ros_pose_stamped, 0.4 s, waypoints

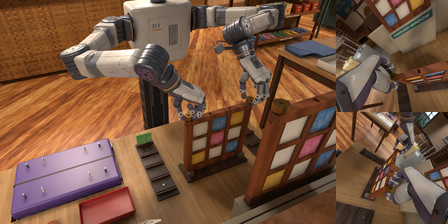R 631 -128 278, 0 1 -100, 15 99 1, 20, tips 15 27 125, 23 63 125, 6 61 126, -10 40 66, -21 39 59. L 630 101 277, 0 -1 -100, -97 -26 0, 29, tips 16 -25 124, 24 -69 125, 6 -69 125, -10 -41 66, -22 -40 59. Base. Camera 1135 -393 719, -74 29 -60, 38 92 -3
right_pose: {position: {x: 0.6308, y: -0.1277, z: 0.2783}, orientation: {x: -0.074, y: -0.997, z: -0.003, w: 0.001}}
right_gripper: {position: 0.0198}
right_thumb: {thumb_x: 0.0151, thumb_y: 0.0269, thumb_z: 0.1246}
right_index: {index_x: 0.0235, index_y: 0.0627, index_z: 0.1252}
right_middle: {middle_x: 0.0062, middle_y: 0.0609, middle_z: 0.1258}
right_ring: {ring_x: -0.0097, ring_y: 0.0404, ring_z: 0.0661}
right_little: {little_x: -0.0211, little_y: 0.0392, little_z: 0.0595}
left_pose: {position: {x: 0.6297, y: 0.1014, z: 0.2769}, orientation: {x: 0.794, y: -0.608, z: 0.003, w: 0.003}}
left_gripper: {position: 0.0288}
left_thumb: {thumb_x: 0.0156, thumb_y: -0.0248, thumb_z: 0.1244}
left_index: {index_x: 0.0241, index_y: -0.0687, index_z: 0.1251}
left_middle: {middle_x: 0.0061, middle_y: -0.0686, middle_z: 0.1255}
left_ring: {ring_x: -0.0099, ring_y: -0.0406, ring_z: 0.0656}
left_little: {little_x: -0.0218, little_y: -0.0396, little_z: 0.0590}
base: {forward: 0.0000, left: 0.0000, turn_left: 0.000}

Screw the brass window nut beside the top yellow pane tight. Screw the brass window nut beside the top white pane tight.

right_pose: {position: {x: 0.6308, y: -0.1283, z: 0.2784}, orientation: {x: -0.074, y: -0.997, z: 0.000, w: 0.001}}
right_gripper: {position: 0.0021}
right_thumb: {thumb_x: 0.0161, thumb_y: 0.0424, thumb_z: 0.1206}
right_index: {index_x: 0.0225, index_y: 0.0562, index_z: 0.1232}
right_middle: {middle_x: 0.0062, middle_y: 0.0538, middle_z: 0.1228}
right_ring: {ring_x: -0.0097, ring_y: 0.0404, ring_z: 0.0631}
right_little: {little_x: -0.0212, little_y: 0.0391, little_z: 0.0575}
left_pose: {position: {x: 0.6289, y: 0.1008, z: 0.2760}, orientation: {x: 0.986, y: -0.169, z: -0.005, w: 0.000}}
left_gripper: {position: 0.0196}
left_thumb: {thumb_x: 0.0146, thumb_y: -0.0298, thumb_z: 0.1244}
left_index: {index_x: 0.0242, index_y: -0.0647, index_z: 0.1251}
left_middle: {middle_x: 0.0061, middle_y: -0.0636, middle_z: 0.1255}
left_ring: {ring_x: -0.0099, ring_y: -0.0406, ring_z: 0.0658}
left_little: {little_x: -0.0207, little_y: -0.0386, little_z: 0.0600}
base: {forward: 0.0000, left: -0.0001, turn_left: 0.000}
